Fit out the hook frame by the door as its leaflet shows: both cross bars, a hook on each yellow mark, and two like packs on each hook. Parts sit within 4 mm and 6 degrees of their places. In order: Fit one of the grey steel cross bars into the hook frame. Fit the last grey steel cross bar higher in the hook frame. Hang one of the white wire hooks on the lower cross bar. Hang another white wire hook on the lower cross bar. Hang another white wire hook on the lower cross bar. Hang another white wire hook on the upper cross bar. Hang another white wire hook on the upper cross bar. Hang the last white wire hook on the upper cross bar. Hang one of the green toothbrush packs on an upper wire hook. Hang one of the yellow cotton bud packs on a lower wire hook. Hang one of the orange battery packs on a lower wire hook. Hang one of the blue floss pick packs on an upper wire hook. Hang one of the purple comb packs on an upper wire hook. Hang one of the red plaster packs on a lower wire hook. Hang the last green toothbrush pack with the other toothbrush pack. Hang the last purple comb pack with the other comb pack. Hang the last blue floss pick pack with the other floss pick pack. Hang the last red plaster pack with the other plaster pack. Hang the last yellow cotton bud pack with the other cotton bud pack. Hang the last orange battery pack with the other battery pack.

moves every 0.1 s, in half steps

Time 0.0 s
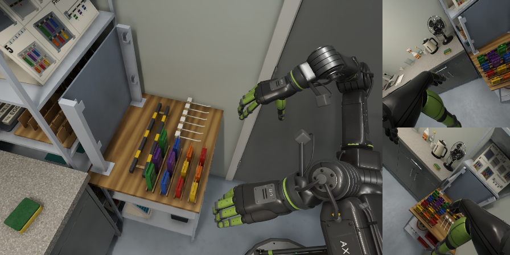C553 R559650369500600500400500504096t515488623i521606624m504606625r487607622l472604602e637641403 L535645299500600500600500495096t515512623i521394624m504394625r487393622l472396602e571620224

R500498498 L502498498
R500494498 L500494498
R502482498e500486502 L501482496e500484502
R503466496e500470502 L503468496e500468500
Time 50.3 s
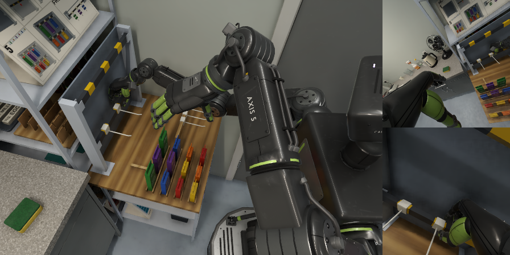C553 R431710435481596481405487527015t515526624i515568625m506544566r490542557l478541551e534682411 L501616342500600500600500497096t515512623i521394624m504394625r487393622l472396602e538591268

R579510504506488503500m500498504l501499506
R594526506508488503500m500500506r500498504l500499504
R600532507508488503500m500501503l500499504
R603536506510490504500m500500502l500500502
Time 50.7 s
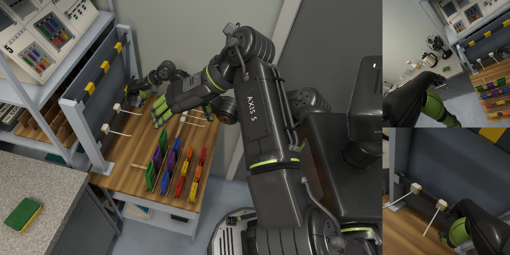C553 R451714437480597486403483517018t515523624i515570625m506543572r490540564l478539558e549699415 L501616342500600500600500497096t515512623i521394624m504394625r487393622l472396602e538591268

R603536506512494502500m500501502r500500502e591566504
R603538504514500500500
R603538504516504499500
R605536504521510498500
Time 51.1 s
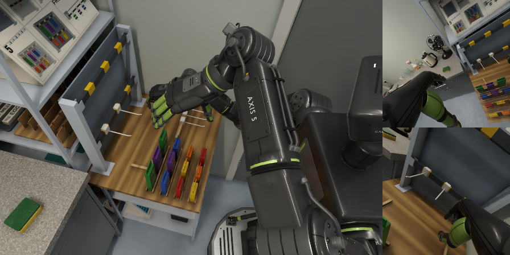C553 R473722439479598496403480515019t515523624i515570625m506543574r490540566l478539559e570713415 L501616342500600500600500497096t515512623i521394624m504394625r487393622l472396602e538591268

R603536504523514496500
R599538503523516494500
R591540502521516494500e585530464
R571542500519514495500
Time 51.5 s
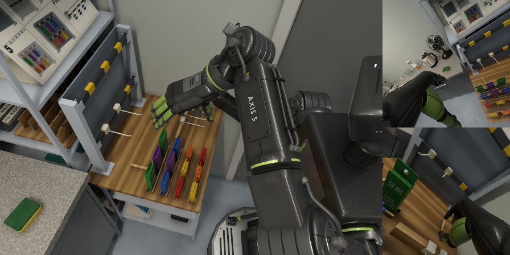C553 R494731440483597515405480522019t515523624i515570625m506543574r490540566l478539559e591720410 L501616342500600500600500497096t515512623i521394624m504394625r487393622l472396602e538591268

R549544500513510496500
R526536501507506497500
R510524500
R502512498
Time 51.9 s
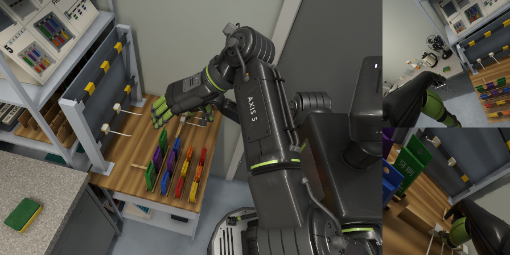C553 R500738441485597521406480526019t515523624i515570625m506543574r490540566l478539559e598723405 L501616342500600500600500497096t515512623i521394624m504394625r487393622l472396602e538591268

hold
hold
hold
R502504498
R502512498
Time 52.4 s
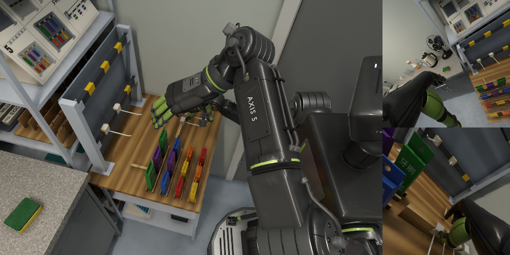C553 R500740441485597521405480526019t515523624i515570625m506543574r490540566l478539559e598723404 L501616342500600500600500497096t515512623i521394624m504394625r487393622l472396602e538591268

R500520498
R500526498
R502522498
R502514498t500505500i500495500
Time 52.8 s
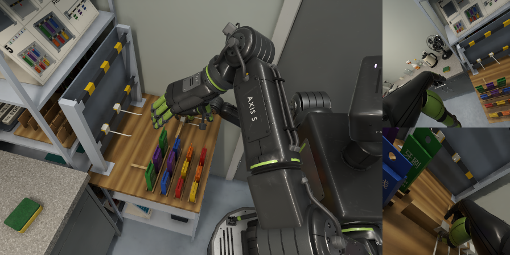C553 R500745441485597521405480526019t515523624i515570625m506543574r490540566l478539559e599723403 L501616342500600500600500497096t515512623i521394624m504394625r487393622l472396602e538591268

R502506498
R502500498502500500500i500495500
Rt500504500i500495500
Rt500504500i500495500
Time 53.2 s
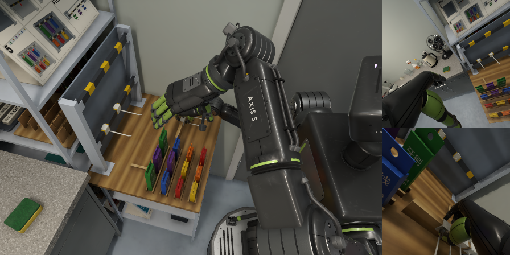C553 R500746441485596522405480526011t515528624i516565626m506543574r490540566l478539559e600723403 L501616342500600500600500497096t515512623i521394624m504394625r487393622l472396602e538591268

Rt500504500i500495500
Rt500499500i500498500
Rt501504499i501494498
R502496498t501509497i502489496m500500497r500501498l501500498
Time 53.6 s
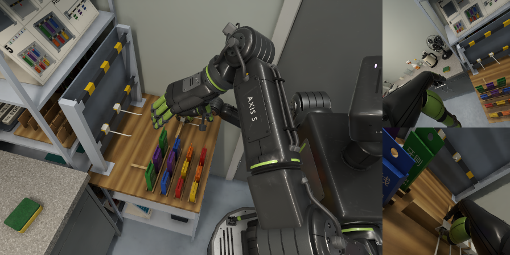C553 R500746441485596522405480526009t515529624i515563626m506543574r490540566l478539559e600723403 L501616342500600500600500497096t515512623i521394624m504394625r487393622l472396602e538591268

R502488498t501513496i502486495r500500497
R502476498m500500497l501500497
R500456498m500500497r500500497
R494440499502502500500m500500497r500500497l500500498
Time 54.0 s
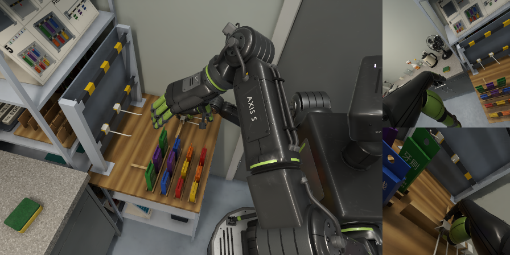C553 R500743441485596522405480526007t515531624i515562625m506544571r490540563l479540557e599723404 L501616342500600500600500497096t515512623i521394624m504394625r487393622l472396602e538591268

R477434502504506499500m500500497l500500498
R458434509506508499500m500500497r500500497l500500498
R436440515508512499500
R420446518511514498500m500500497r500501497l500501498
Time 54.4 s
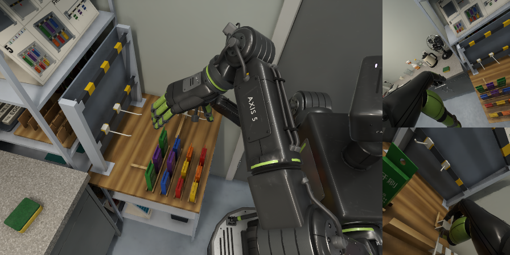C553 R494730443487596526407479529007t515530624i515561625m506544567r490540560l479540554e586721407 L501616342500600500600500497096t515512623i521394624m504394625r487393622l472396602e538591268

R411446519511512498500
R411444521510510500500m500500497l500501498
R413444523
R413444523502500500500m500501498r499501499l500501499
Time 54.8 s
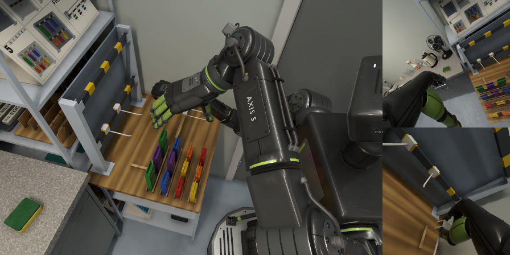C553 R472718448491594533409479536007t515530624i515561625m507544564r491541557l478541552e564713410 L500616342500600500600500497096t515512623i521394624m504394625r487393622l472396602e538591268

R414446526498496500500
R412446525494492501500
R413446523489486502500r500502499
R415450524487484502500
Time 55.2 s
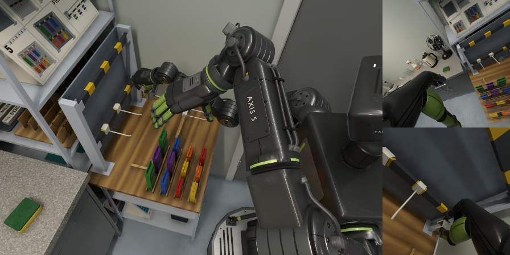C553 R453707454490595528407481532008t515530624i515561625m507545563r490542556l478542551e546697413 L501616342500600500600500497096t515512623i521394624m504394625r487393622l472396602e538591268

R425464521489486502500
R438480516491490503500
R458494511496494501500
R477502504
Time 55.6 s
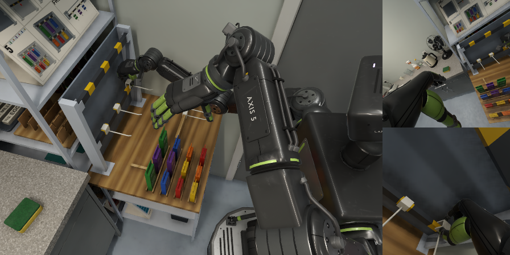C553 R439702458489597521405483526008t515530624i515561625m507545563r490543556l478542551e535680415 L500616342500600500600500497096t515512623i521394624m504394625r487393622l472396602e538591268

hold
hold
hold
hold
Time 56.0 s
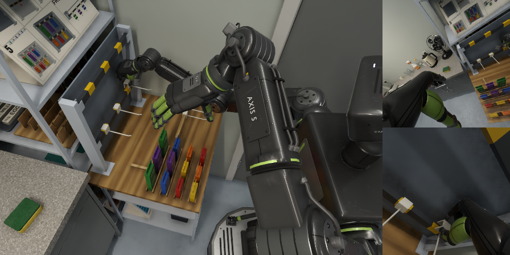C553 R438703459488597521405483526008t515530624i515561625m507545563r490543556l478542551e534679414 L501616342500600500600500497096t515512623i521394624m504394625r487393622l472396602e538591268

hold
R501498496
hold
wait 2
R500500498502498498500
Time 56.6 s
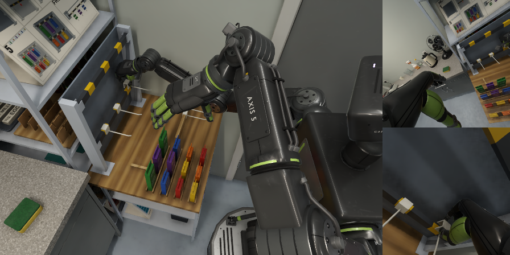C553 R437703458488597521405482526008t515530624i515561625m507545563r490543556l478542551e534679414 L501616342500600500600500497096t515512623i521394624m504394625r487393622l472396602e538591268

R496504499503498494500
R494508499503500492500
R496510499505500493500
R498514498
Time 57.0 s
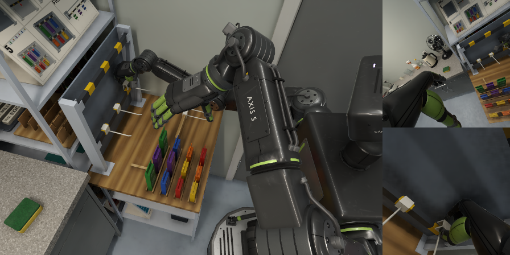C553 R436706459492597524404486525008t515530624i515561625m507545563r490543556l478542551e532675414 L501616342500600500600500497096t515512623i521394624m504394625r487393622l472396602e538591268

R502516498
R505520497
R505524497
R503524496
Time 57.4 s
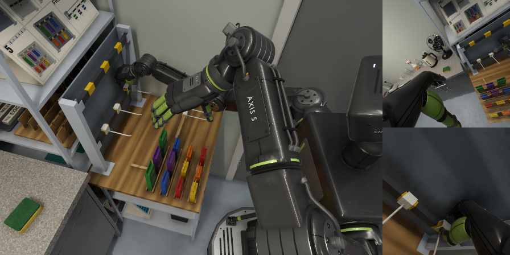C553 R436710459493597524404487524008t515530624i515561625m507545563r490543556l478542551e532676413 L501616342500600500600500497096t515512623i521394624m504394625r487393622l472396602e538591268

R503516496
R503506496
hold
hold
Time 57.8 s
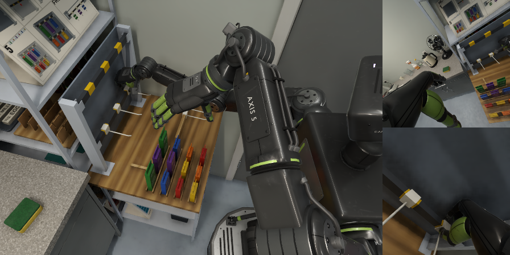C553 R436714459493597524404487525008t515530624i515561625m507545563r490543556l478542551e532677413 L501616342500600500600500497096t515512623i521394624m504394625r487393622l472396602e538591268

hold
R505496497498500500500t500510498i501491498
Rt500503499i500497499
Rt500499500i500501500
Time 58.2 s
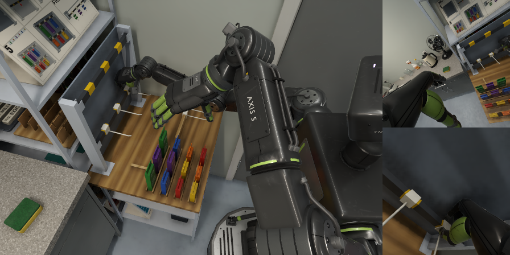C553 R436714459493597523404487525009t515530624i515562625m507545563r490543556l478542551e532677413 L501616342500600500600500497096t515512623i521394624m504394625r487393622l472396602e538591268

R507494497502500500500t500497500i500503500
R507488497t500495500i500505500
R507480497t501500500i500499500
R516468499t500496500i500504500m500500502r500499502l500499501
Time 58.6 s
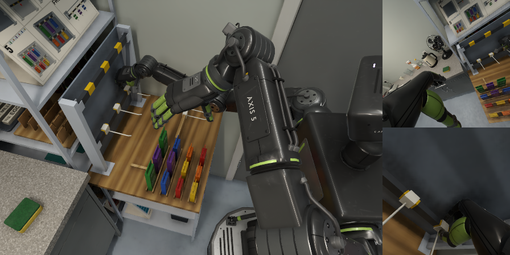C553 R436711459493597524404487524013t515527624i515565625m507545563r490543556l478542551e533677413 L501616342500600500600500497096t515512623i521394624m504394625r487393622l472396602e538591268

R531464499498500502500i500504500m500499507r500497503l500498504
R555474497491500503500m500499505r500498506l500499503
R580490498487498504500m500497505r500499504l501499505
R598506497487498506500i500501500m500498504l501499504
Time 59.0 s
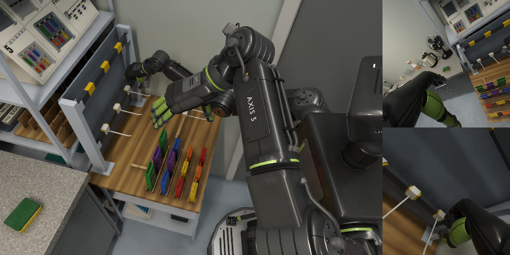C553 R449707459490598518404485524017t515524624i515570625m507543569r490540561l478540556e540688416 L501616342500600500600500497096t515512623i521394624m504394625r487393622l472396602e538591268

R606520496484498507500r500500502l501499504
R606528496483498507500r500500502l500500502e578572505
R604532496483498505500m500501502r500500502l500500502
R602536495483498505500r500500502
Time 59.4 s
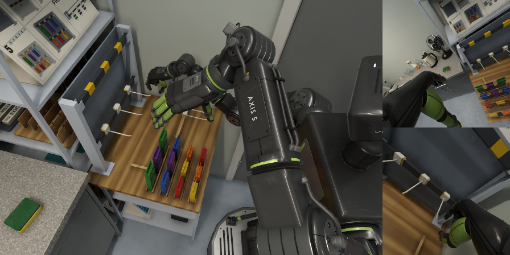C553 R471714458484598507405483525018t515524624i515570625m507542572r490540564l478539559e558704418 L501616342500600500600500497096t515512623i521394624m504394625r487393622l472396602e538591268

R602542495483496505500r500500502
R600548495484496507500m500501501r500500502
R594552494484498507500
R588556493483498505500
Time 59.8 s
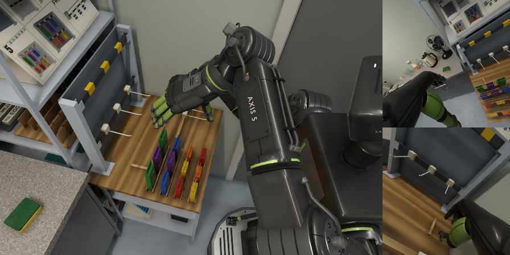C553 R492725456479598496405480525018t515524624i515570625m507543574r490540566l478539560e577715415 L501616342500600500600500497096t515512623i521394624m504394625r487393622l472396602e538591268

R583558492485498505500e564530469
R564558493489498504500
R545552496491498503500
R523538498
